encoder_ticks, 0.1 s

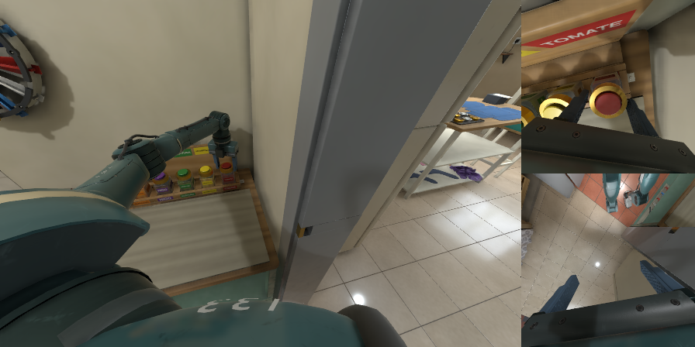R joints -21 134 55 105 137 -99 48, 348 -229 1291, 0 0 -100, 0 100 0, 110. L joints 68 47 -64 51 73 -87 -164, 560 457 923, 0 0 -100, 26 -96 0, 68. Torso joints 454. Base. Head 29 40. Camera 104 41 1391, 67 36 -64, 48 -88 0
1809,3575,2672,3245,3601,921,2599,110,2819,2581,1314,2624,2877,1053,183,68,454,0,0,2048,2372,2505

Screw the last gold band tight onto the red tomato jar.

1809,3575,2672,3245,3601,921,2599,110,2815,2573,1324,2614,2864,1049,316,68,454,0,0,2048,2372,2505
